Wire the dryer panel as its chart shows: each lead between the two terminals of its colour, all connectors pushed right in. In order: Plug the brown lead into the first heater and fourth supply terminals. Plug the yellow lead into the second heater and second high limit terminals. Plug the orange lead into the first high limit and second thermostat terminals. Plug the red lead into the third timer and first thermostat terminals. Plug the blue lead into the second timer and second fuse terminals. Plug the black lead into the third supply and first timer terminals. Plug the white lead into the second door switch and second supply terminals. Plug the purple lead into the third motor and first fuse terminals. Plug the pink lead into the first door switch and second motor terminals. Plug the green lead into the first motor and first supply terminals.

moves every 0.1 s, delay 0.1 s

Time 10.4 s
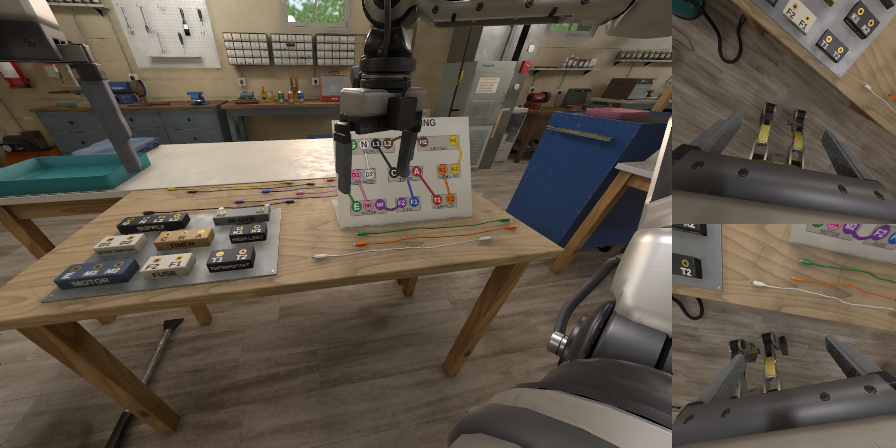C534 R512536335500600500584500554110e577486304 L434518294500600500584500554110e399496241 E468534

hold
E510504
E535512
E568524
E595533
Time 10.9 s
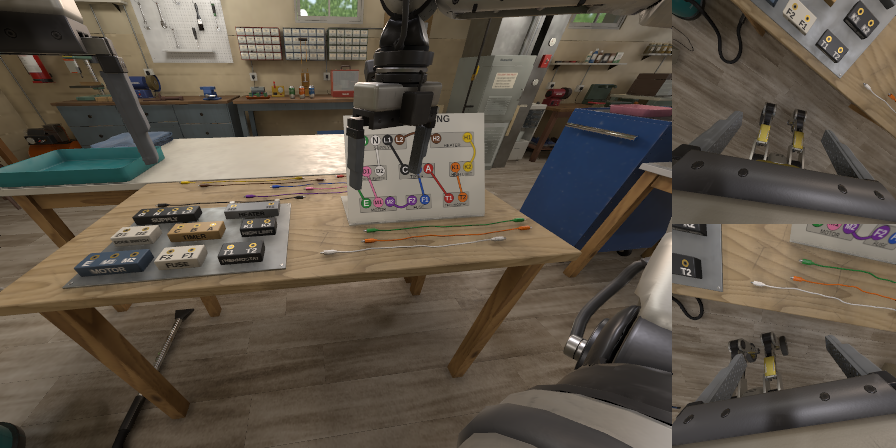C535 R520535334500600500588500547110e582485298 L439518299500600500588500547110e400496248 E472535

E605537
E593533
E564522
hold
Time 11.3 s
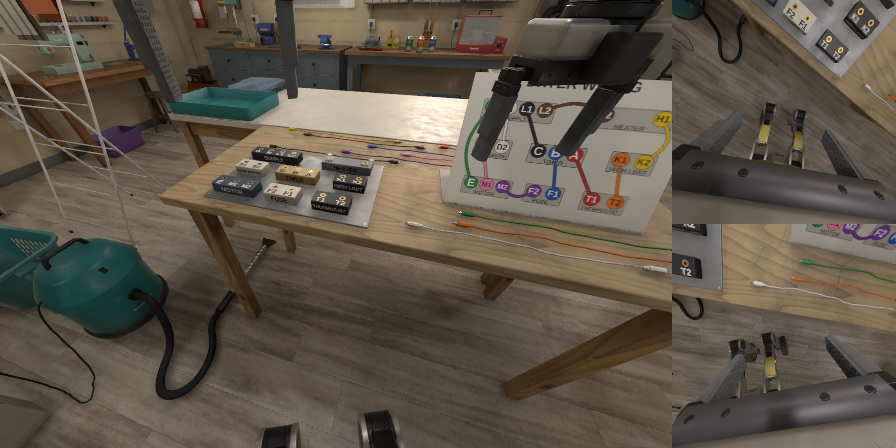C543 R560532317500600500600500508110e603482259 L473515317500600500600500508110e416493287 E496544

hold
hold
hold
hold
hold
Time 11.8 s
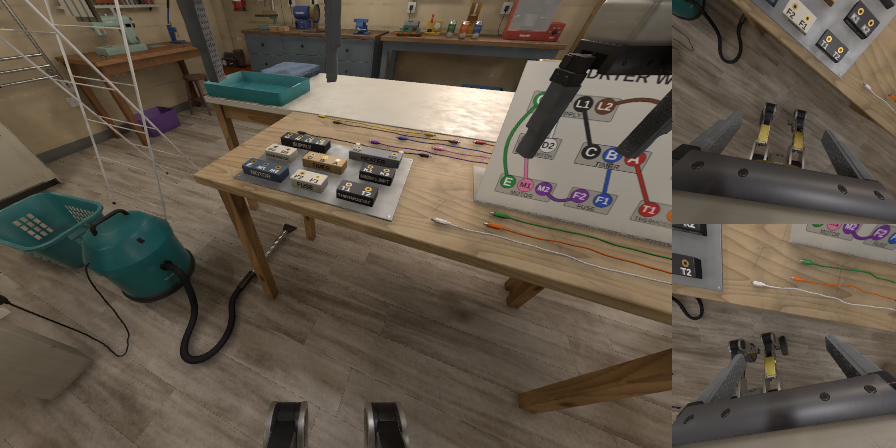C545 R567532312500600500600500500110e605481251 L480514319500600500600500500110e421492293 E500545

hold
R500497500 L500497500
R500492500e500492500 L500492500e500492500
R500485500e500484500 L500485500e499484500
R500480500e500479500 L500480500e500479500
R500475500e499478500 L500475500e502478500
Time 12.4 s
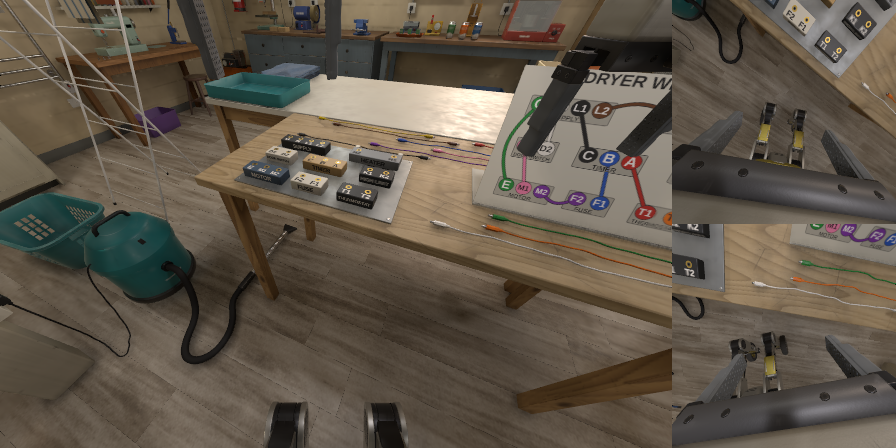C545 R567531312500600500600500500110e605481251 L480514319500600500600500500110e421492293 E500545

R500475500e499478500 L500475500e502477500
R500476500e499478500 L500476500e501477499
R500480500e500479500 L500480500e500479500
R500479500e500479500 L500479500e500479500
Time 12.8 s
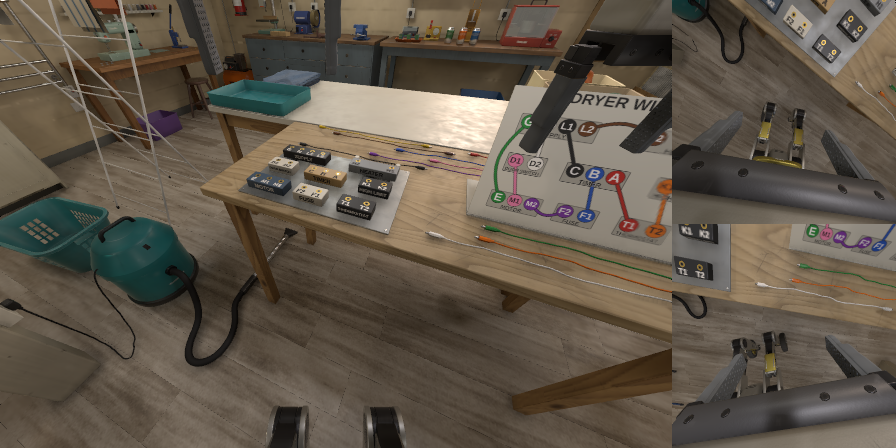C545 R567530312500600500600500500110e605481251 L480512319500600500600500500110e422491293 E500545

R500480500e501480500 L500480500e500480500
R500480500e500480500 L500480500e500480500
R500481500e500480500 L500481500e500480500
R500480500e500480500 L500480500e500480500
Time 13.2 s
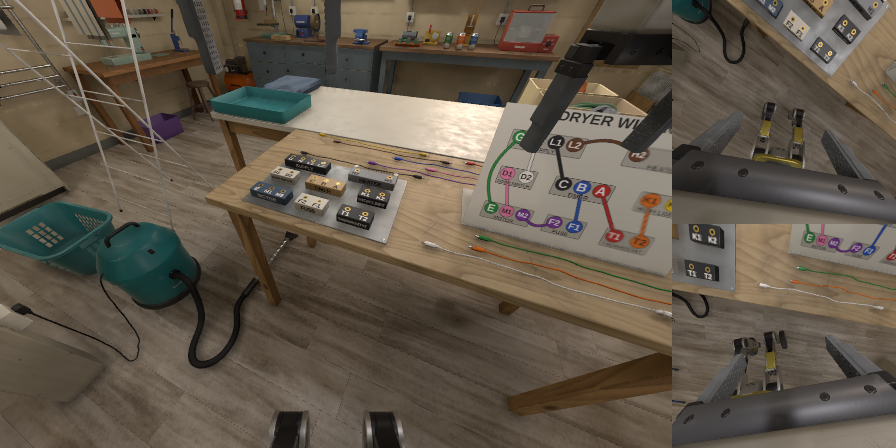C545 R567530312500600500600500500110e605481251 L480512319500600500600500500110e422491293 E500545

R500480500e500480500 L500480500e500480500
R500480500e500480500 L500480500e500480500
R500480500e500480500 L500480500e500480500
R500482500e501480500 L500482500e499481501
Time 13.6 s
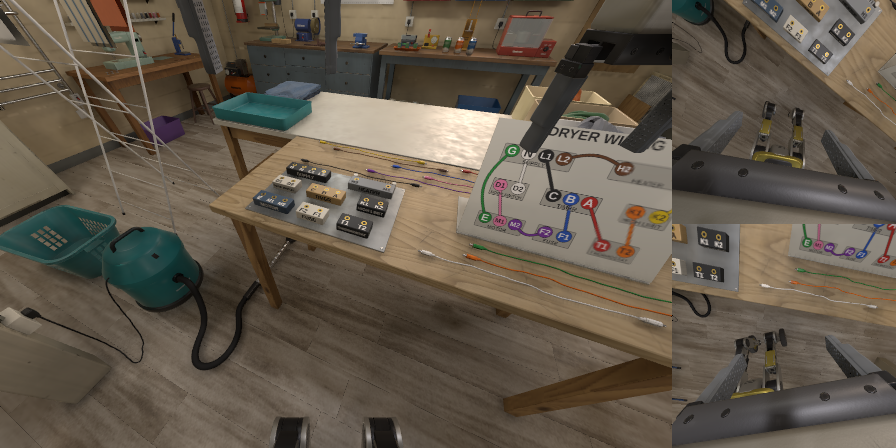C545 R567530312500600500600500500110e605481251 L480512319500600500600500500110e422491293 E500545

R500487500e502481501 L500487500e498483501
R500494500 L500493500
hold
L500500500
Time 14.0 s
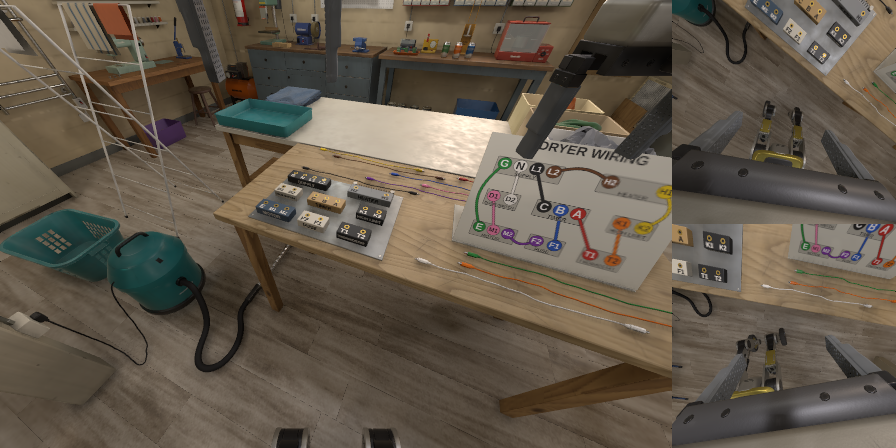C545 R567532312500600500600500500110e605481251 L480514319500600500600500500110e421492293 E500545

hold
hold
R500499500
Re496493497
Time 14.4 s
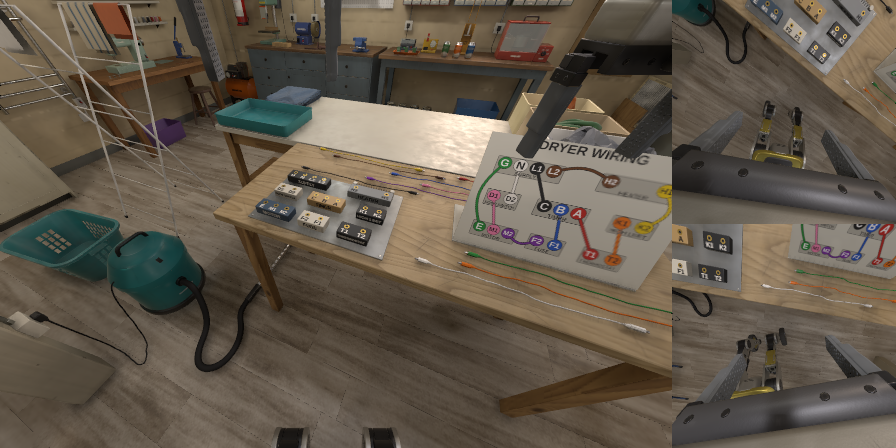C545 R567532312500600500600500500110e605481251 L480514319500600500600500500110e421492293 E500545

Re489485493
Re484481491
Re482481490
Re480481491
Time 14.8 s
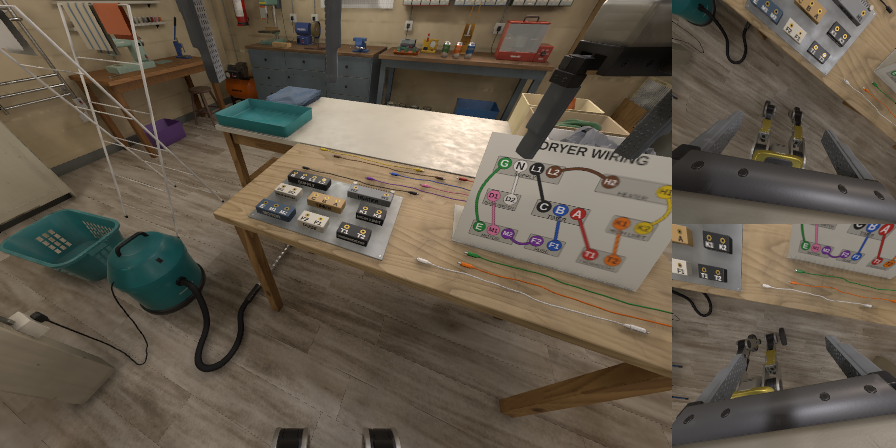C545 R567532312500600500600500500110e602477248 L480514319500600500600500500110e421492293 E500545

R500499500500500500460e480482491 L501500500500500500460
R498496501505504505460e499496487 L513504500495498494460e503500501
R496492502510508512460e525516483 L530509501488496486460e507501503
R496489503514511518480e538530480 L542510503485494481480e509505505
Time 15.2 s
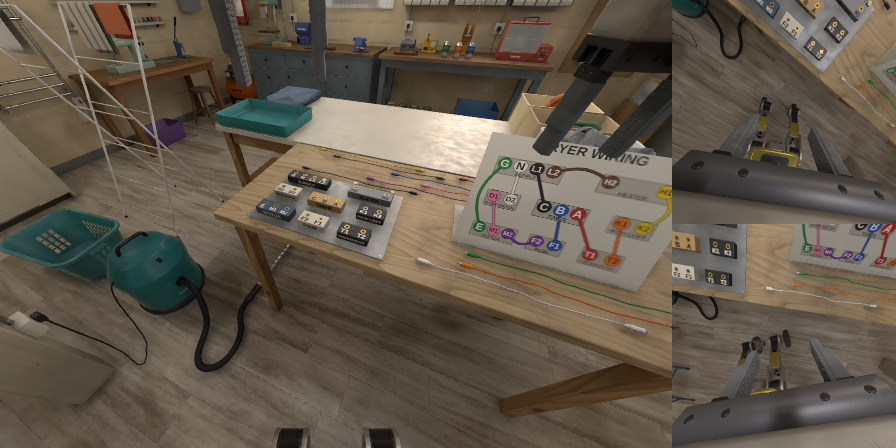C545 R566531312495600505600505497057e596471244 L484516319506600495600494502070e422492293 E500545

R494486504515512521500e535532477 L546508505485492479500e510512509
R491483506515512522500e529531477 L544504509486489478500e509517512
R490480507514512523500 L542499513487487478500
R492479508513512524500 L540495517488485478500
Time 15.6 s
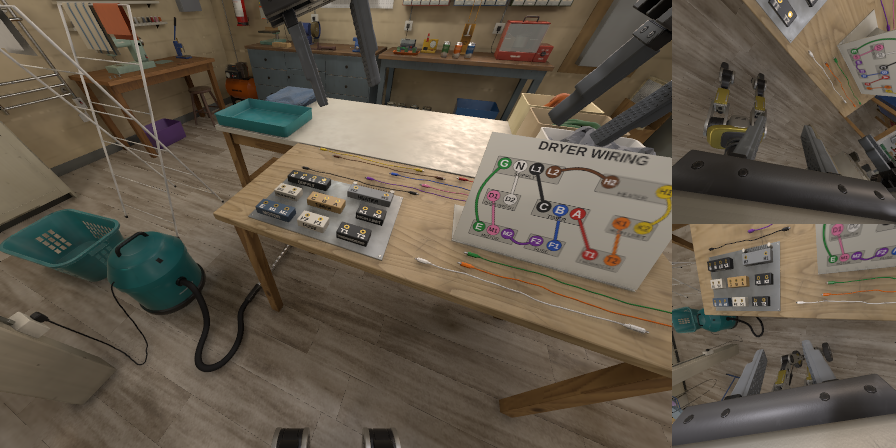C545 R563524314468590529591537484050e610484235 L502518322537590477592467519050e426496297 E500545

R493477509512511525500 L538492521490484479500
R494475509511510525500 L533490525491483480500
R495473509510510525500 L530488529491482481500
R497471510509509526500 L526486532492481481500
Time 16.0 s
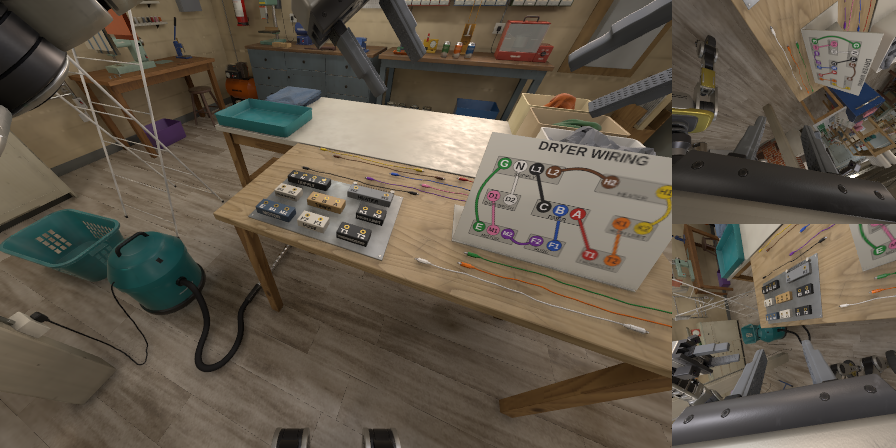C545 R560514318445567550568571480050e619498229 L517515332567571478571447546050e429504301 E500545

R499470511509509527500e512536499 L522485535493481482500
R502470511508509527500e510536502 L518484539494480483500
R503470510507508527500e507531501 L515484540494480483500
R506470511506507528500e503519498 L510484541495480484500
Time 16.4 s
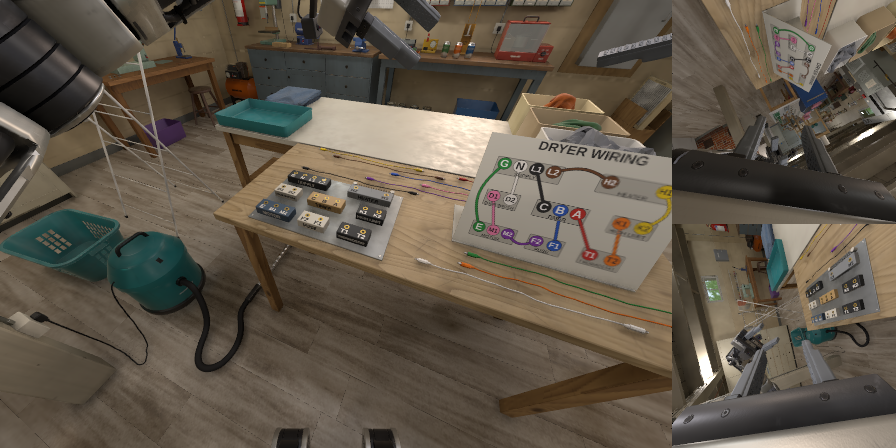C545 R561501322432535565532593483050e625514228 L526508347587549494540438568050e431509303 E500545

R509470512505507529500 L505485543495479485500
R512471513504507529500 L501484544495479485500
R514472513503506529500 L498485544495479485500
R517475515501506529500 L494487545495478485500
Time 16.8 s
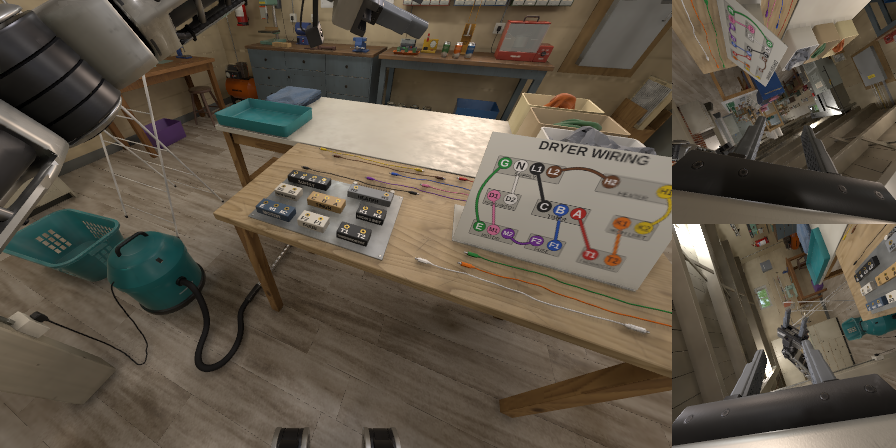C545 R565489327431501573489599489050e626520227 L528502365594528518503439579050e433512304 E500545

R518478517500505529500 L490489545494478486500
R519482519499505529500 L486490544494478486500
R520485520498505529500 L483491542495478486500e499496500
R520489523497504529500 L479494541495478487500
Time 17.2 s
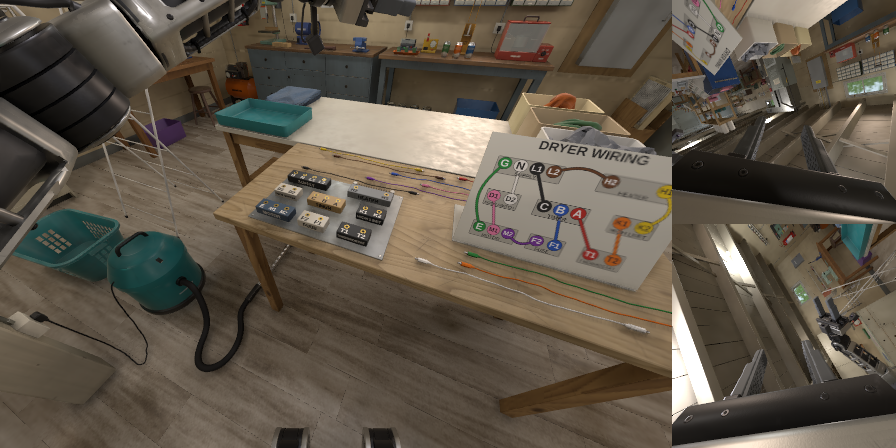C545 R573480335443474578448585490050e626523229 L523497384588512546465450579050e434513304 E500545

R520493526495504528500 L476496540494478487500
R519498529493504528500 L474500538493478487500
R518503531492503528500 L472502535493478488500
R515507530492503525500 L472504530493479489500
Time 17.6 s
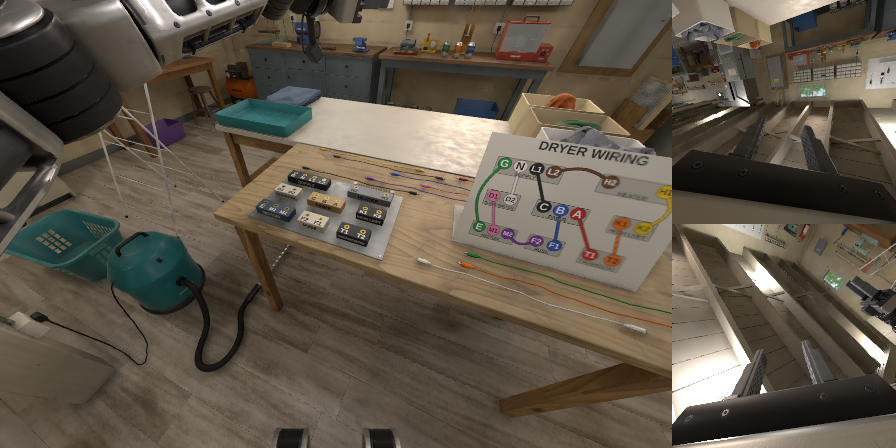C545 R581478346461460583417555488050e626528237 L513496401570502571433466567050e434510303 E500545

R511510528492503522500 L473505525494482490500
R509511526492503520500 L474505521495484491500
R505511522492502515500 L478506516495486493500
R503511518493502511500 L482505511496489495500
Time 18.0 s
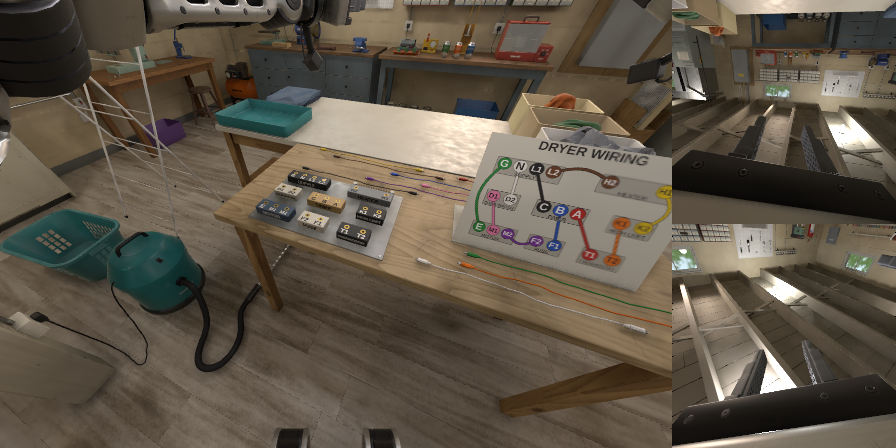C545 R586482358478461589404524486050e625532247 L502499411550500586415482550050e439499300 E500545

R502510515495502509500 L484506509496491496500
R501511515495502509500 L485506509497491496500
R501511516494502510500 L486506509497491495500
R501513517493502510500 L485508508496490495500
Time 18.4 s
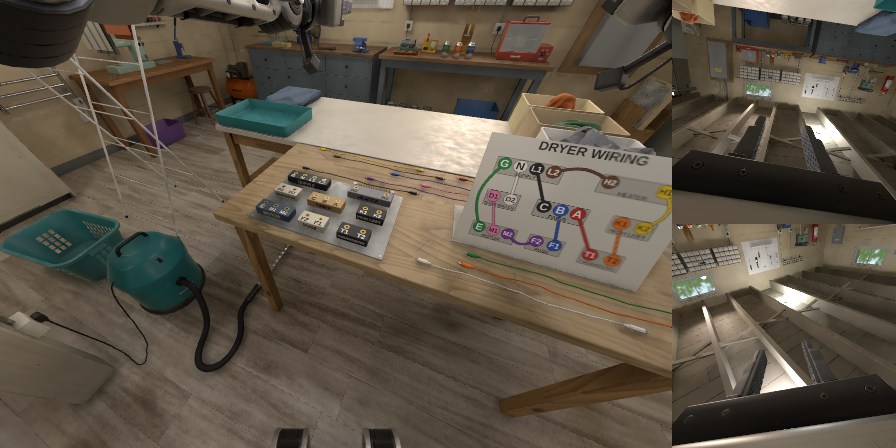C545 R586487365485466593401509488050e623534253 L495501414538501592408491538050e446495297 E500545

R499516518492502510500 L482511507495489495500
R498518519492502511500 L481514506495489495500
R498519520492503511500 L482514506495489495500
R495527525488504513500 L477518507493486493500
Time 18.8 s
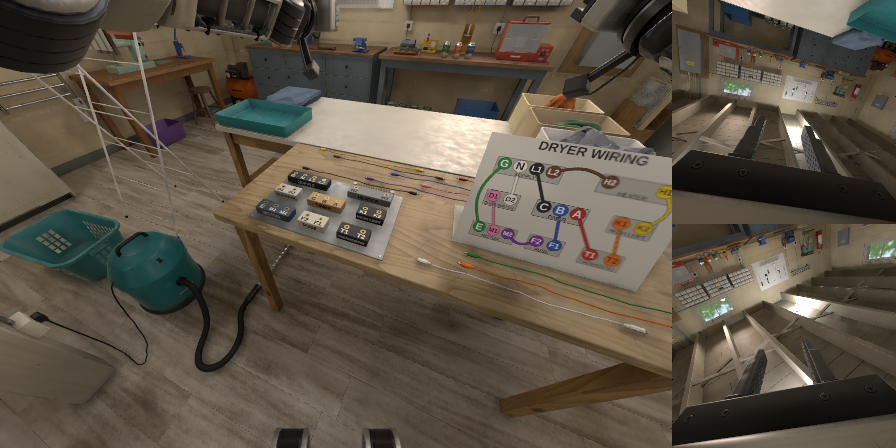C545 R586494373493475597401492490050e621535260 L488505417524505597403500524050e447496298 E500545

R491538532483506517500 L469524506491481490500e499509504
R487548534480508518500 L464533502489477490500e494512506
R483555533478509517500 L464538497488476490500e491515507
R482557527477511515500 L466539491488477490500e489517509
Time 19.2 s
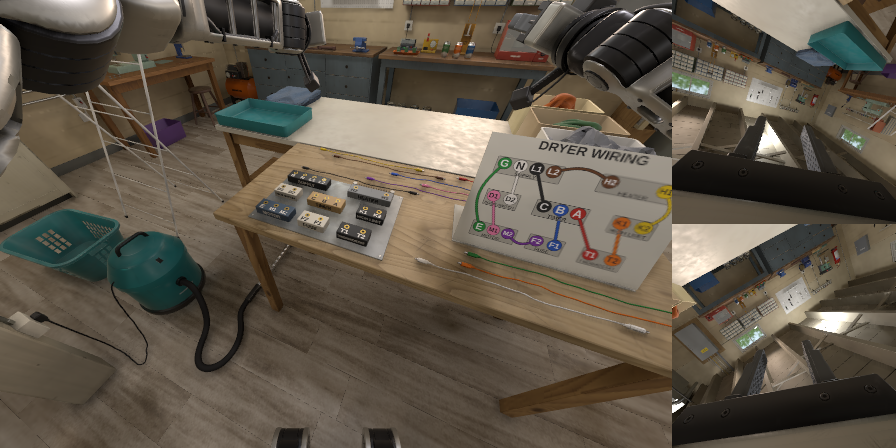C545 R582511386505500600405468505050e614538272 L475517419497517599401514494050e446499299 E500545

R481558521476512512500 L469540487488477491500e491519508
R481557514476514509500 L471541482487477492500e494520508
R482556508476516507500 L474542477487477492500e497517506
R484553500477518505500 L477541472487477493500
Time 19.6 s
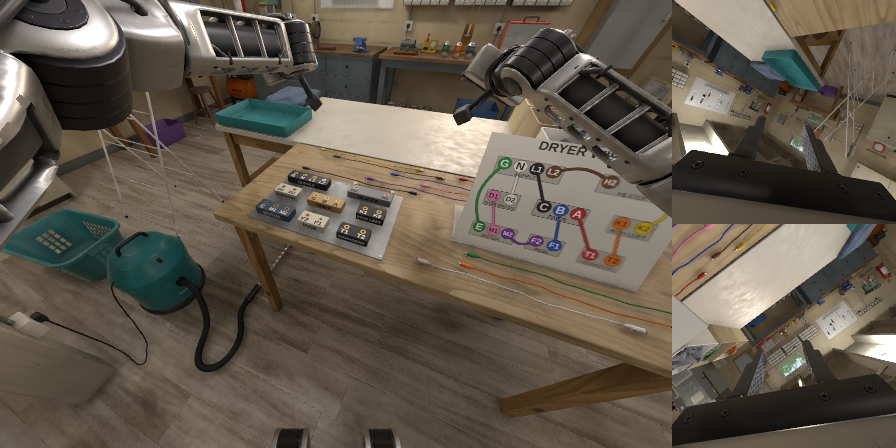C545 R574536394521537591416460535050e602540287 L462534413468536588412523459050e442507303 E500545

R486548494478520502500e464497525 L481539467486477495500
R488542488479521499500 L485538463486478496500
R490534483481522497500 L488535461486479496500
R491527478483523495500 L490532458486480497500
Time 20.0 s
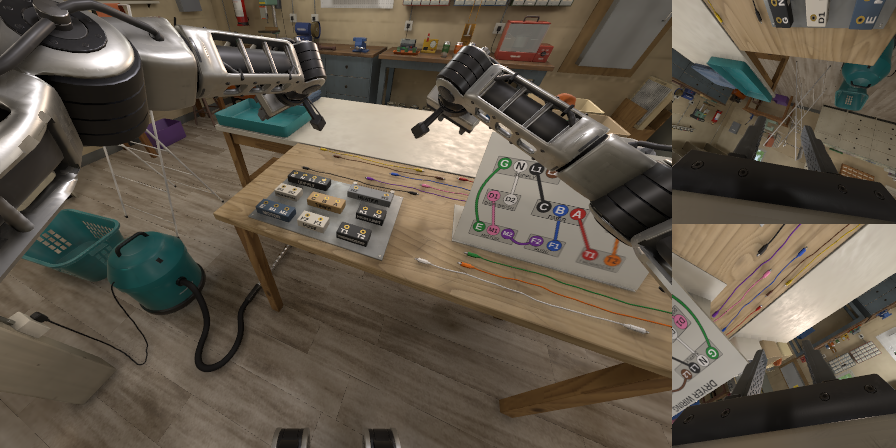C545 R568556391543562565432475569050e586540297 L454551398447555564432517429050e442511304 E500545

R491519474485524494500 L493527456487481499500
R491511475488522494500 L496521460488484500500
R492504478491519494500 L498515467490487501500
R495501485495513495500 L499509478494491501500
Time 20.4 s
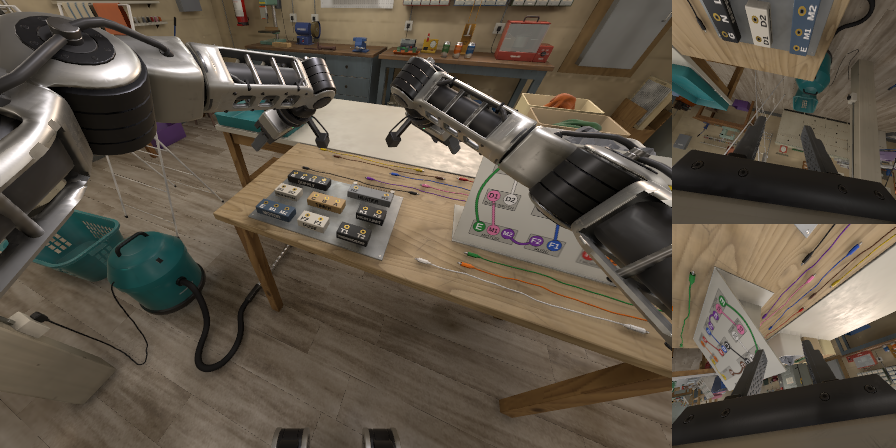C545 R564563381565568534457496590050e570539304 L451562381435566538452503412050e442513304 E500545

L500503490
hold
R500500500
hold
hold
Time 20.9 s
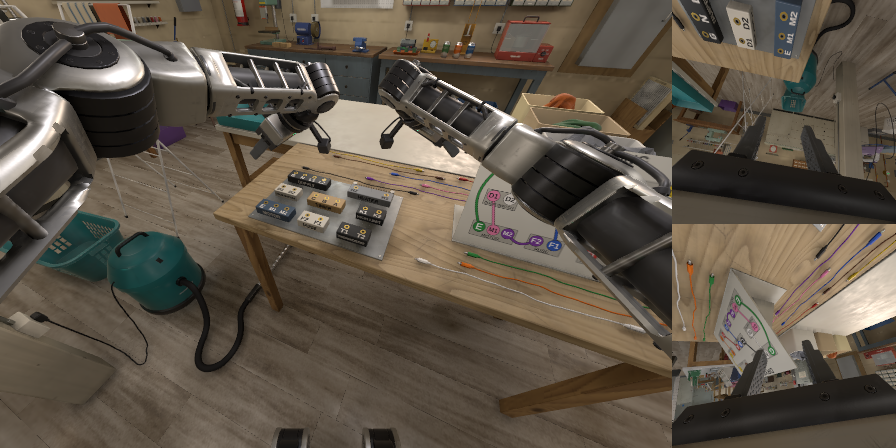C545 R563563378570567527465500594050e565538305 L451563377433567532457500410050e443514305 E500545

B501500501
B505500508
B513500520
L498501501 B523501534
R498501502499500500500 B531501547
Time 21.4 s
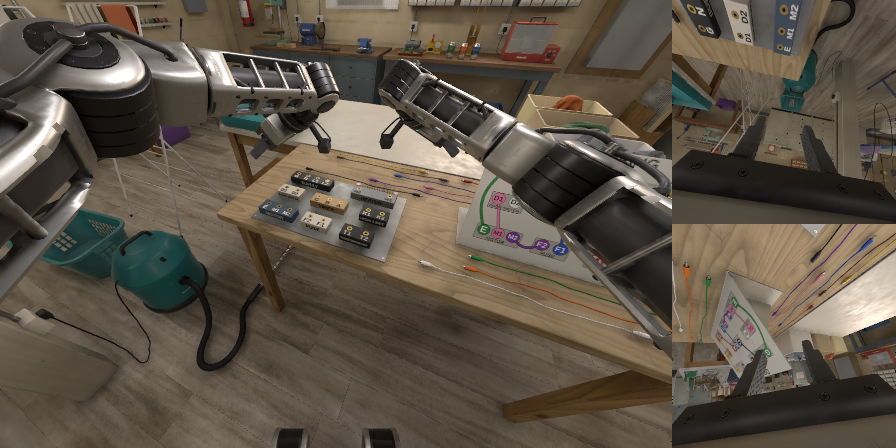C545 R563563378570567527465499593050e565538306 L451563377433567532457500410050e443514305 E500545

R498501502 B538502557
R498500501 L499501500 B543503566
B547503572
R498500501 B549503575
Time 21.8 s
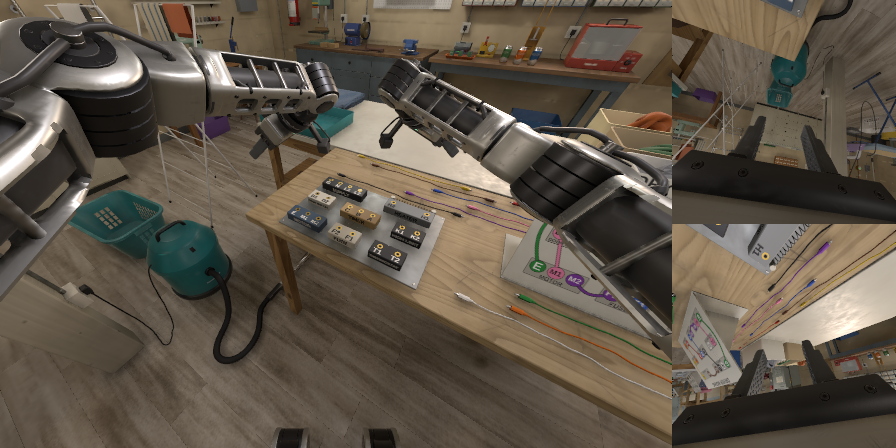C545 R563563378569567526465500594050e564538305 L451563377433567532457500410050e442514305 E500545

L499500500 B550503576
B549504574
B546503569
B541503562
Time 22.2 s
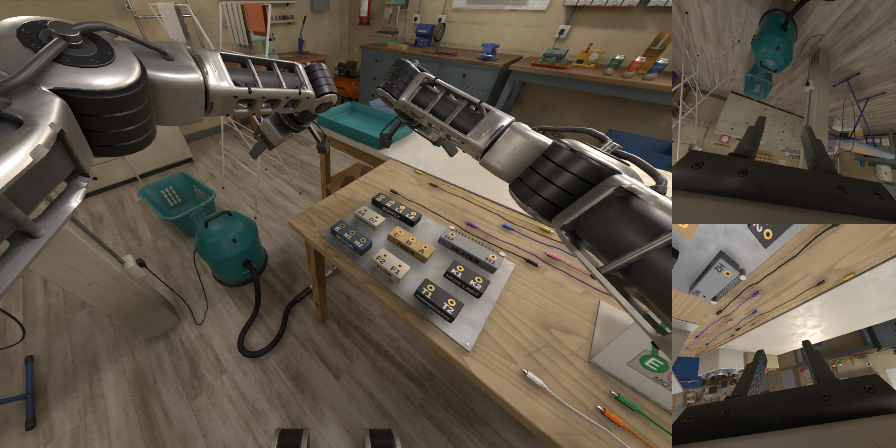C545 R562563379570567526465500594050e564538305 L451563377433567532457500410050e442514304 E500545

L501499499 B534502554
R501499499 L501499499 B527501543
L501499499 B519500530
R502500499 B511500515
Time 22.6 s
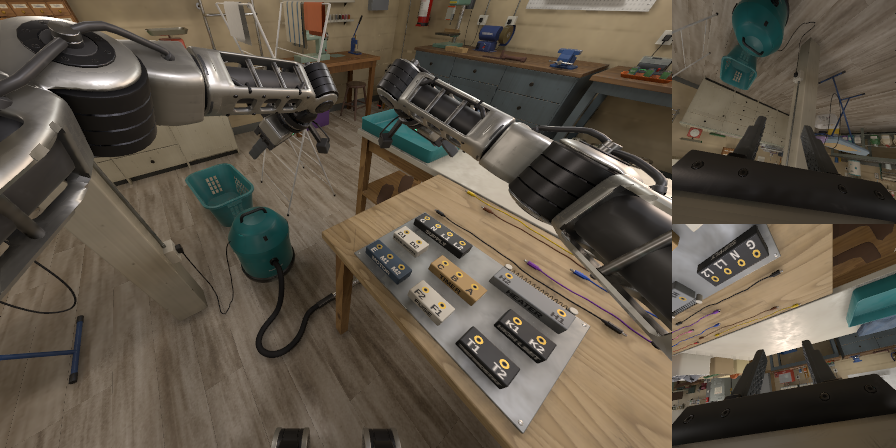C545 R562563378570567526465500594050e564538305 L451563377433567532457500410050e442514304 E500545

R503500498 L503499500 B504500502
L502499499 B502500491
B505500481
B510500472
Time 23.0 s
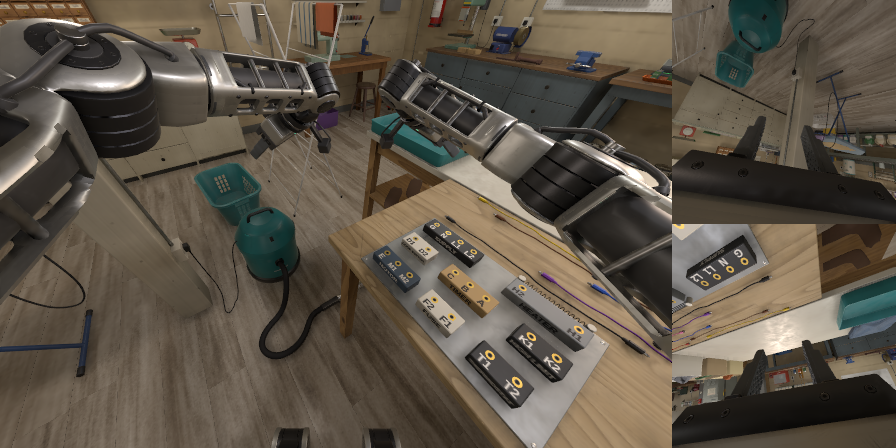C545 R563563378570567526465500594050e565538305 L451563377433567532457500410050e443514305 E500545

R501501501 L501501502 B514500463
B517499454
B520499445
R501500500 B522499438
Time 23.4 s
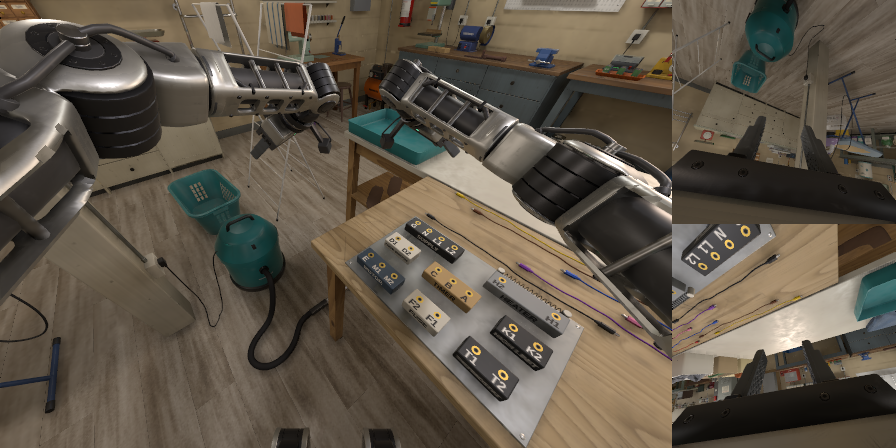C545 R563563378570567526465500594050e565538305 L452563377433567532457500410050e443514305 E500545

R501501500 L501500501 B524499433
B526498428
R501500500 B527498423
R501500500 B528498420
